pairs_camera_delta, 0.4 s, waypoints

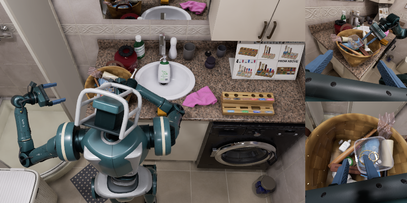R -252 -69 1621, -64 10 76, 5 -98 17, 35. L -518 -52 1464, 76 -24 60, 56 71 -42, 110. Base. Camera 2327, -2 -54 -84

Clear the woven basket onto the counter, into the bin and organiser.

R: position x=-25 y=+4 z=+34 rotation rx=+0.1 ry=+2.6 rz=+2.1 | L: position x=+0 y=+0 z=+0 | base forward=+0 left=+0 turn_left=+0.0
